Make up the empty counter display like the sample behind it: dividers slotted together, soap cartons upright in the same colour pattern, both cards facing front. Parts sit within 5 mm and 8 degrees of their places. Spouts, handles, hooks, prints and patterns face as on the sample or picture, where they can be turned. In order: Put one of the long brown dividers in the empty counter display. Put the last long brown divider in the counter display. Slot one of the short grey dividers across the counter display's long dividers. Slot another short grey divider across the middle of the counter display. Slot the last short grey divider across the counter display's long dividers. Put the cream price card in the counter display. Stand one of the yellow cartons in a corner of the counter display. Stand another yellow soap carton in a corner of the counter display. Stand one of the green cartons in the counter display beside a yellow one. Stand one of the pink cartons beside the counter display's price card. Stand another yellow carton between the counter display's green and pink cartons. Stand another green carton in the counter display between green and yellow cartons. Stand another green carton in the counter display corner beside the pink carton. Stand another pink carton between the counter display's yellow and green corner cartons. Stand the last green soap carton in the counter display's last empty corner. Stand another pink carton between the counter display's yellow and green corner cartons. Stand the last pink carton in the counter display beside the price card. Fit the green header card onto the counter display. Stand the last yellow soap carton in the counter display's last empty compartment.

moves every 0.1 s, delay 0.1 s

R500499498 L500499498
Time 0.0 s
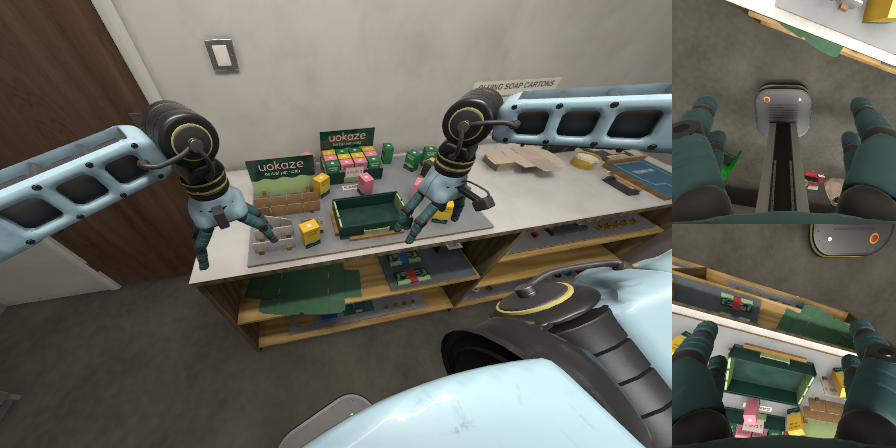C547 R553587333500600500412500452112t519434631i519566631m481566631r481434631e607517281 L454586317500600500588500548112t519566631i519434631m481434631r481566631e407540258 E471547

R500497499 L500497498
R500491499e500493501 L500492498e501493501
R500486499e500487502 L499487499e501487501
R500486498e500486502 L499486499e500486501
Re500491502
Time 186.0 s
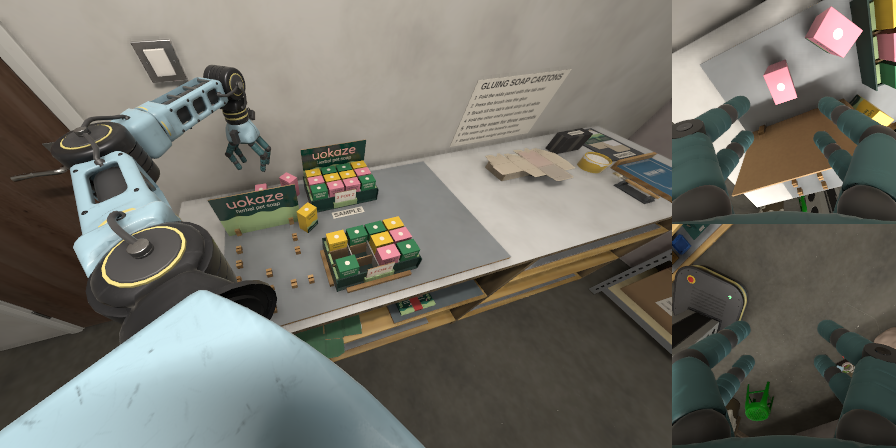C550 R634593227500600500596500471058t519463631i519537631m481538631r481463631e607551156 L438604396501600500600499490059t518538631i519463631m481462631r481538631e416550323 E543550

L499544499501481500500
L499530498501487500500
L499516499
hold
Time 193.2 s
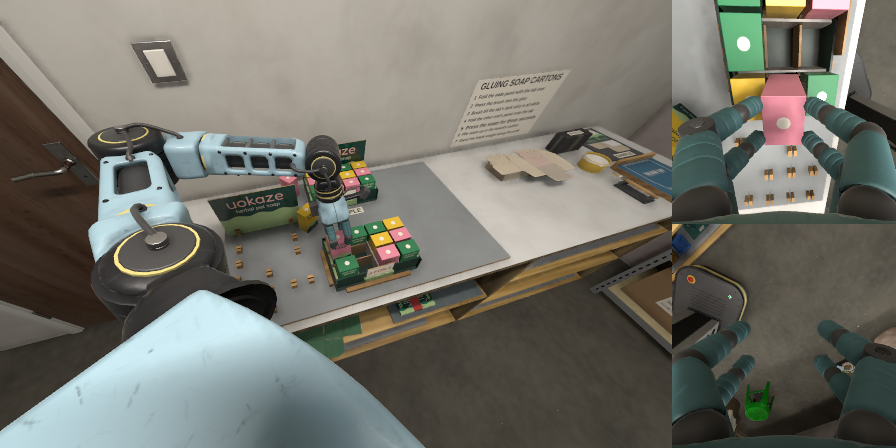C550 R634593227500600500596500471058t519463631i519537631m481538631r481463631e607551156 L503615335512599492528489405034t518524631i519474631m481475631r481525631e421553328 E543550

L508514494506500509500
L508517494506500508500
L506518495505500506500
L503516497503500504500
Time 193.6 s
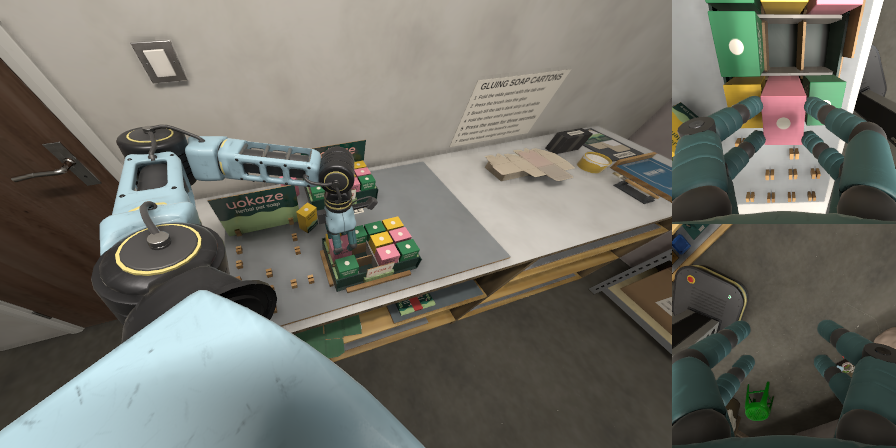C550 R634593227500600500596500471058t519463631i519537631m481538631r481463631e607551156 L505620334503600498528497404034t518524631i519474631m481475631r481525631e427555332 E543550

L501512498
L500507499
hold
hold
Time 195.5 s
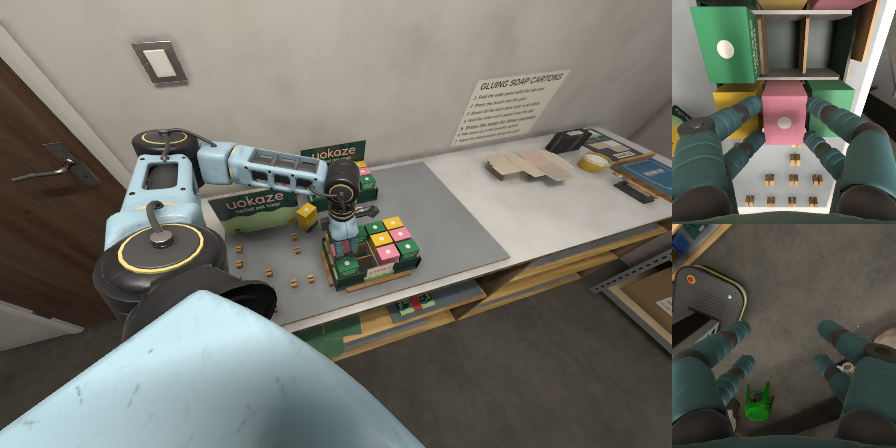C550 R634593227500600500596500471058t519463631i519537631m481538631r481463631e607551156 L506624334500600500528500404037t518527631i519473631m481474631r481527631e430557333 E543550

Lt500511500i500488500m500486500r500511500
Li500491500m500486500
Lm500489499r500505500
Lm500498500
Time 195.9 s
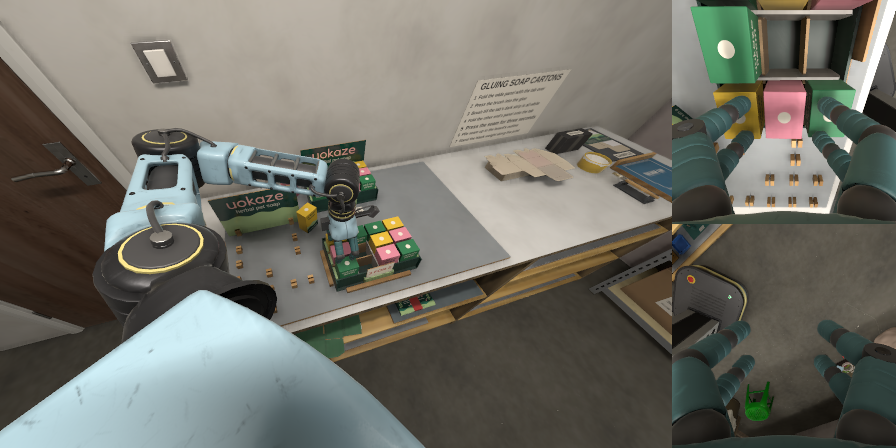C550 R634593227500600500596500471058t519463631i519537631m481538631r481463631e607551156 L506624334500600500528500404058t518538631i519463631m481460631r481537631e430557333 E543550

Lm500502500
L500499499m500504500
L500497499
L499491499
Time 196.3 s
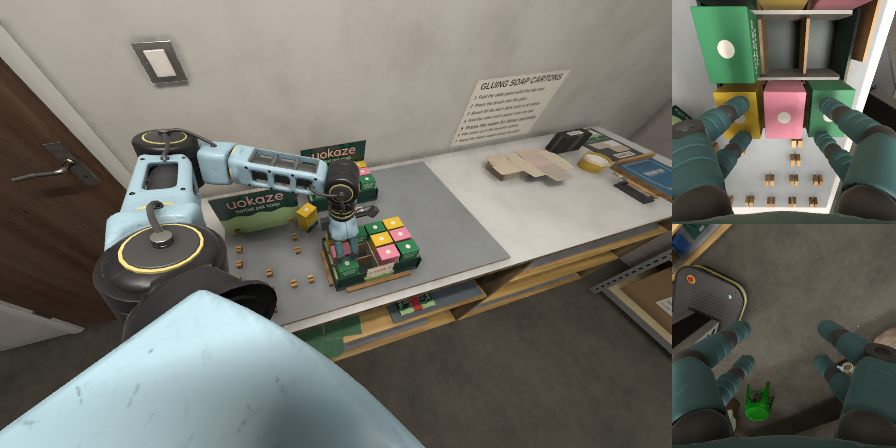C550 R634593227500600500596500471058t519463631i519537631m481538631r481463631e607551156 L506624334500600500528500404060t518538631i519462631m481460631r481538631e430557333 E543550

L499481500500499500500
L498470501500494499500
L496460504501487499500
L493456509501480498500
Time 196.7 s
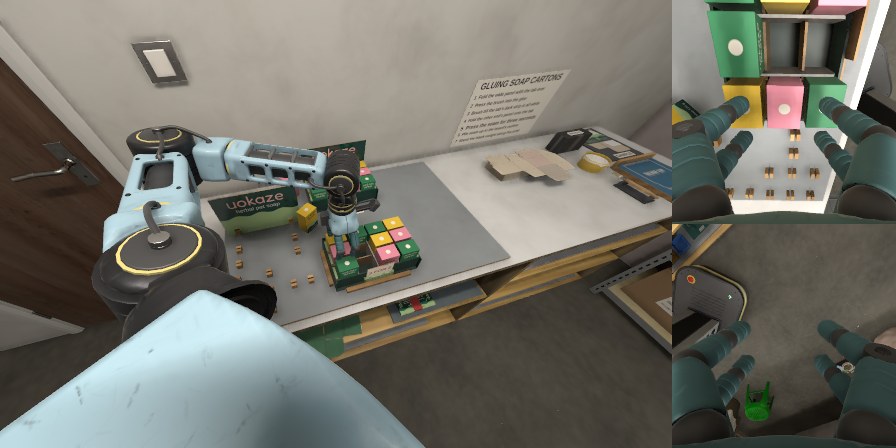C550 R634593227500600500596500471058t519463631i519537631m481538631r481463631e607551156 L506618334501600500531500405060t518538631i519462631m481461631r481538631e429556333 E543550

L490456515501477498500
L486463522501475498500
L482470528501475498500
L479479532501475498500
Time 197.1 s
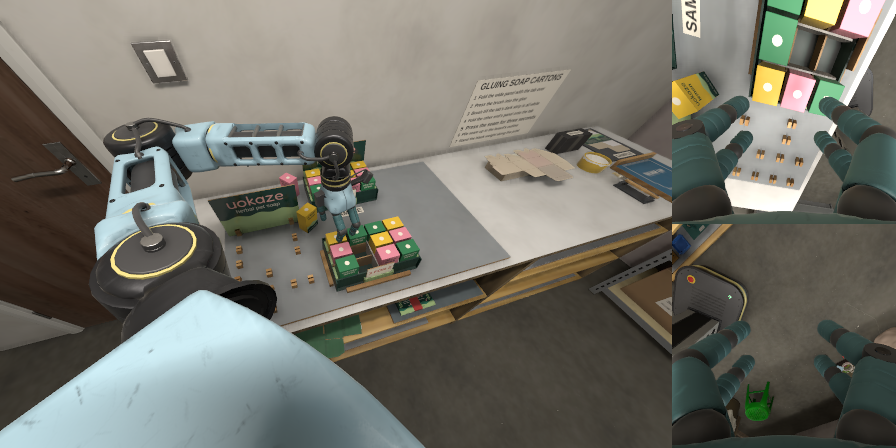C550 R634593227500600500596500471058t519463631i519537631m481538631r481463631e607551156 L503604339503600502554500416060t518538631i519462631m481461631r481538631e425553331 E543550

L478487535501475498500
L477493535502475499500
L477497535502475499500
L477498535503475499500
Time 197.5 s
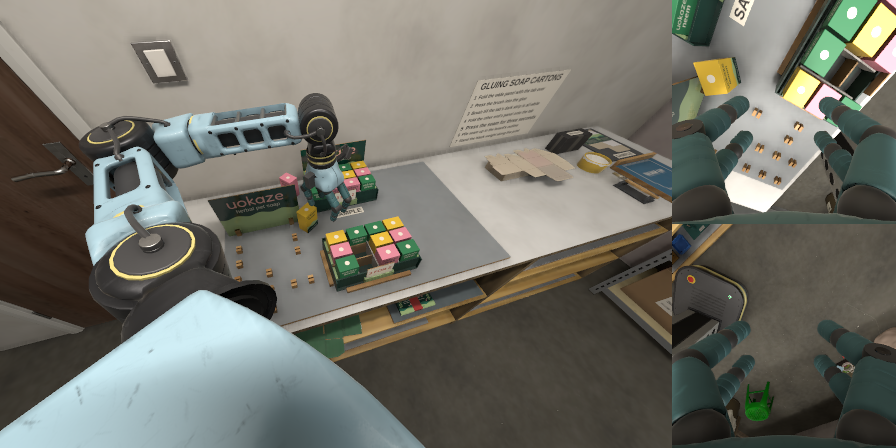C550 R634593227500600500596500471058t519463631i519537631m481538631r481463631e607551156 L496600350504600504576499434060t518538631i519462631m481461631r481538631e421551328 E543550

L478499535503475499500
L478499534503475499500
L478499534503475499500
L478499534503475499500
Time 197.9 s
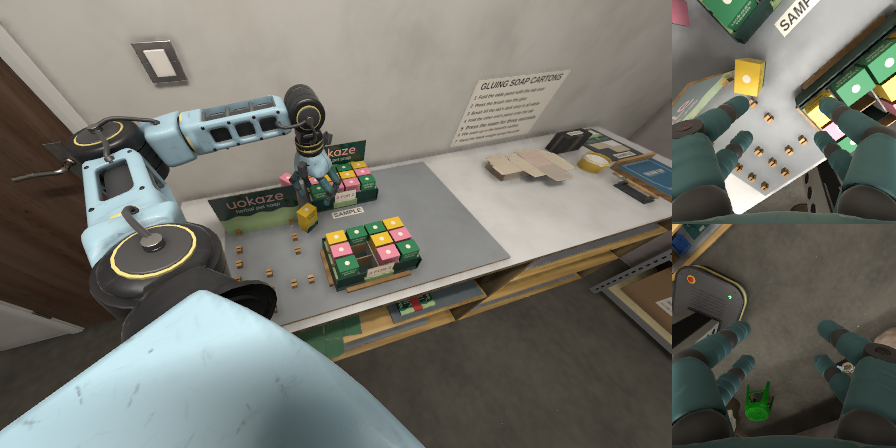C550 R634593227500600500596500471058t519463631i519537631m481538631r481463631e607551156 L489600362504600507591500458060t518538631i519462631m481461631r481538631e418550325 E543550

L479500534503475500500
L479500533503475500500
L479500533503475500500
L479500533503475500500
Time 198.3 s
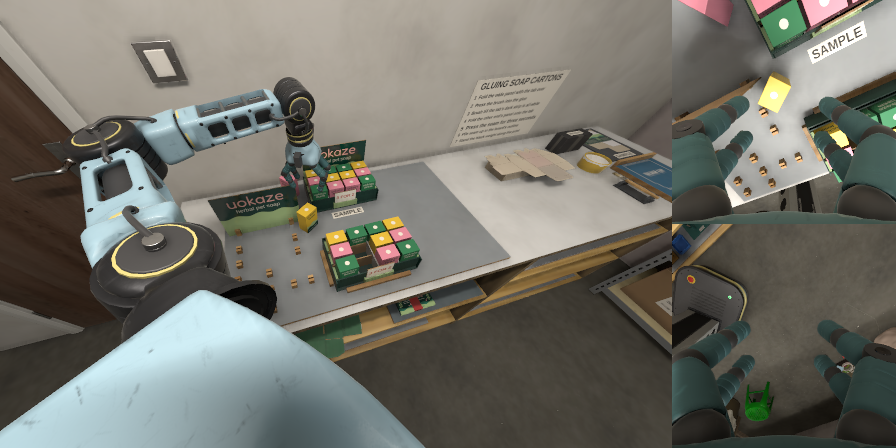C550 R634593227500600500596500471058t519463631i519537631m481538631r481463631e607551156 L482600373502599511599500485060t518538631i519462631m481461631r481538631e418550325 E543550

L479499533503475500500
L479499534503475500500
L479499534503475501500
L479499535504475501500
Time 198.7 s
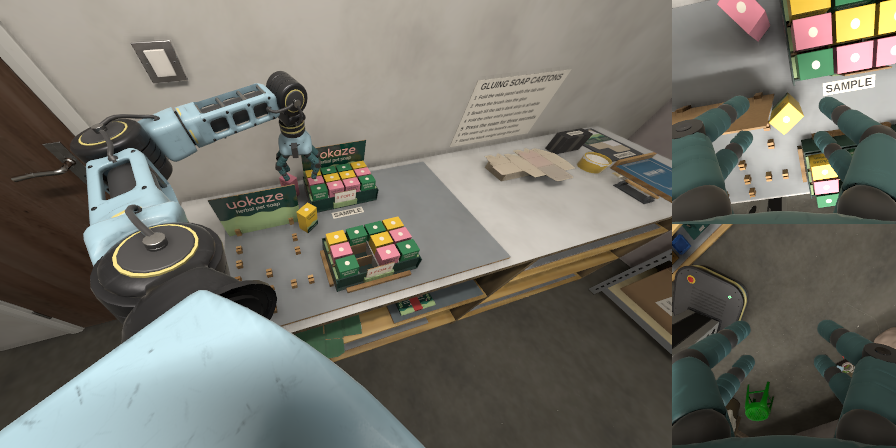C550 R634593227500600500596500471058t519463631i519537631m481538631r481463631e607551156 L476600384498599513599500513060t518538631i519462631m481461631r481538631e419551326 E543550

L478500535504475501500
L478501535504475501500
Re501501501 L478502535503476501500e516500511
L478507535503476502500e518501513
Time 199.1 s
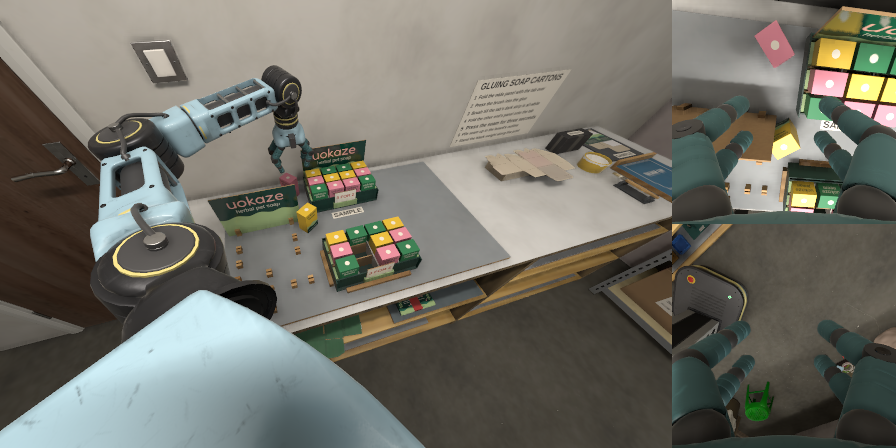C550 R634593227500600500596500471058t519463631i519537631m481538631r481463631e607551156 L468600396493599515591500541060t518538631i519462631m481461631r481538631e422552329 E543550

L479512535503475502500e520501513
L481521532503475502500
L484530527503475502500
L488537520503477502500
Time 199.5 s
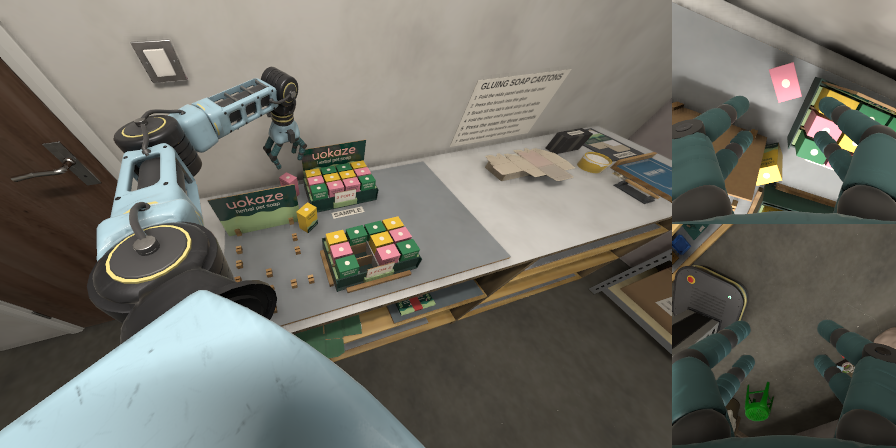C550 R634593227500600500596500471058t519463631i519537631m481538631r481463631e607551156 L462605407488598514577500564060t518538631i519462631m481461631r481538631e429552333 E543550

L492541512502479502500
L496535506502484502500
L499522502502490501500
L499510500
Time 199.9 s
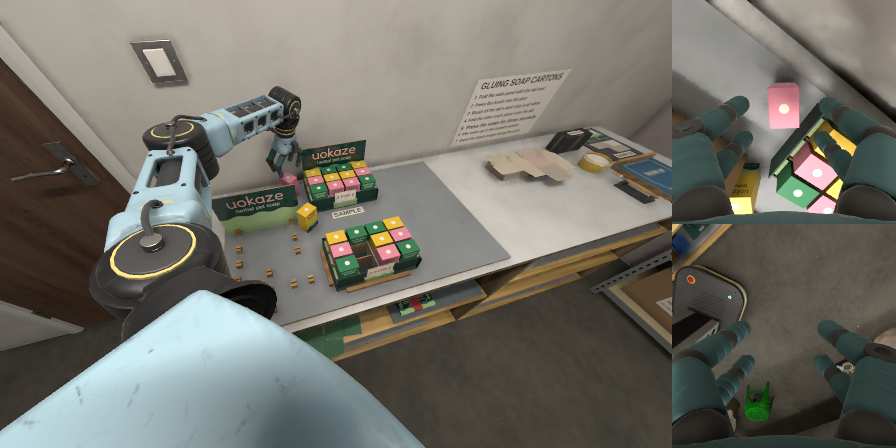C550 R634593226500600500596500471058t519463631i519537631m481538631r481463631e607551155 L459617412482598513560501580060t518538631i519462631m481461631r481538631e435555336 E543550

hold
hold
hold
hold
hold
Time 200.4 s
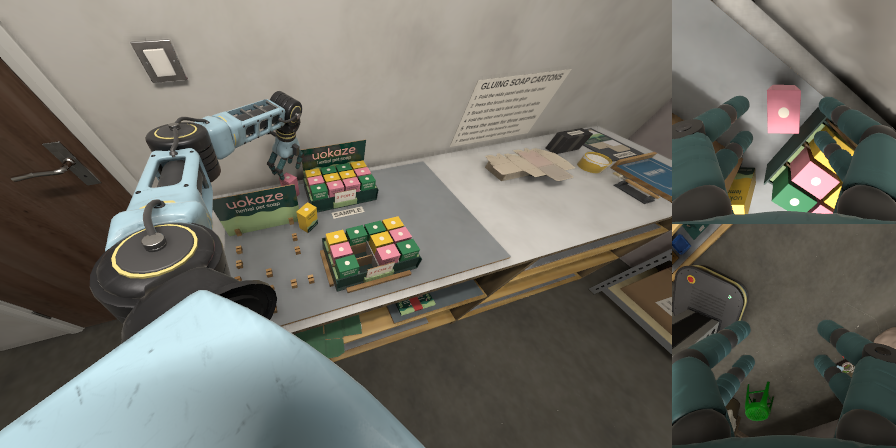C550 R634593226500600500596500471058t519463631i519537631m481538631r481463631e607551156 L459619412482597513558500581060t518538631i519462631m481461631r481538631e436556336 E543550

L501499498
hold
hold
L500499499
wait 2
L499508499t500495500i500505500m500505500r500495500
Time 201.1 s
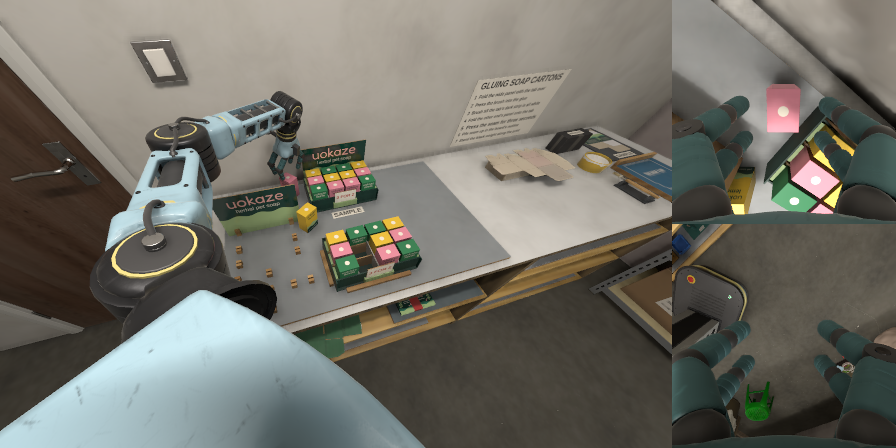C550 R634593226500600500596500471058t519463631i519537631m481538631r481463631e607551156 L459619412482597513558500581060t518538631i519462631m481461631r481538631e436556336 E543550

L498517499
L498524499t500495500i500505500m500505500r500495500
L499525500t500495500i500505500m500505500r500495500
L499521499500500500500t500495500i500505500m500505500r500495500
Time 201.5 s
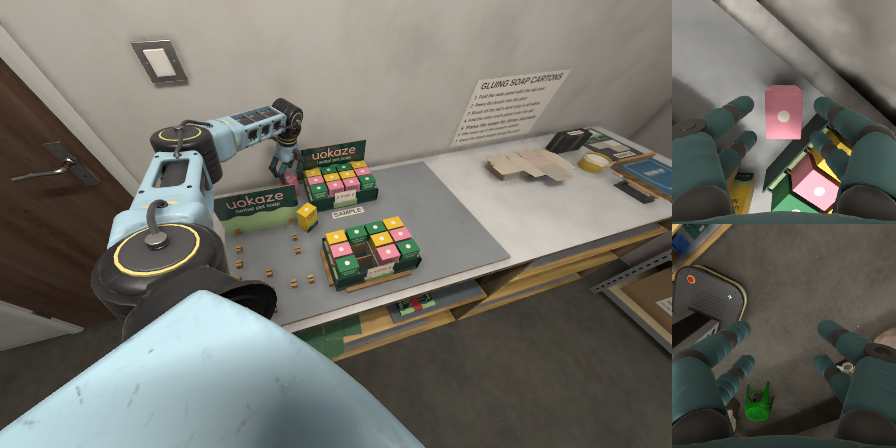C550 R634593226500600500596500471058t519463631i519537631m481538631r481463631e607551156 L459624412482597513558500581050t518533631i519466631m481466631r481534631e436557336 E543550

L500515499t500495500i500505500m500505500r500495500
L499509499t500495500i500505500m500505500r500495500
Lt500495500i500505500m500505500r500495500
Lt500495500i500505500m500505500r500495500
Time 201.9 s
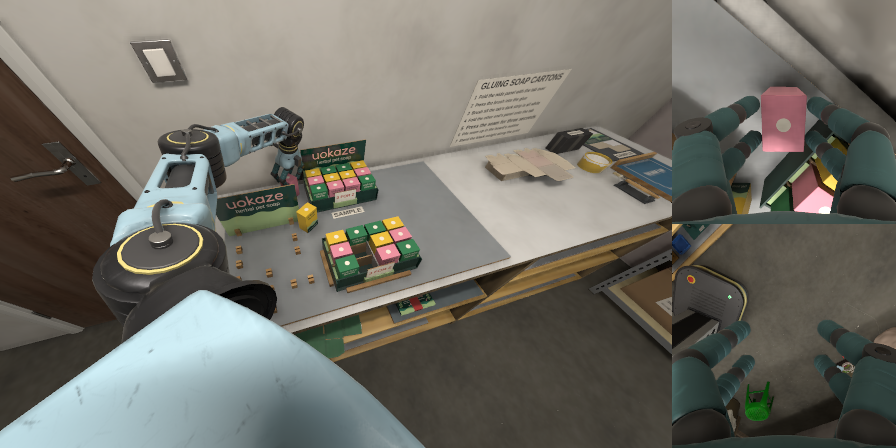C550 R634593226500600500596500471058t519463631i519537631m481538631r481463631e607551155 L459629412482597513558500581039t518527631i519472631m481471631r481528631e438559336 E543550

Lt501500500i500505500m500505500r500495500
L500498499t500499500i500502500m500501500r500498500
L500496499t500495499i500509498m500507499r500492498
L500485499t500490497i500514496m500513496r500486496
L500472499500502500500t500488496i500518494m500517495r500482494
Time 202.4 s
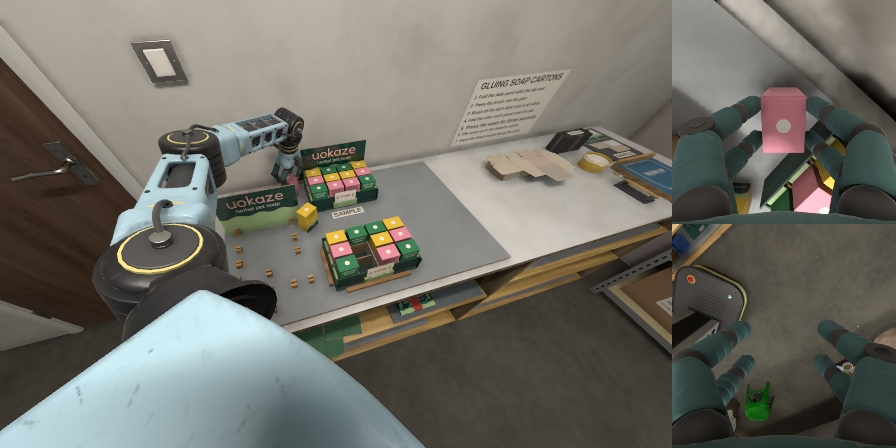C550 R634593226500600500596500471058t519463631i519537631m481538631r481463631e607551155 L459629412482597513558500581035t519525631i519474632m481474631r481526631e438559336 E543550

L499454498500508500500t500489497r500483495
L499442498500516500500r500484495
L499433498500521500500
L500431497500524500500
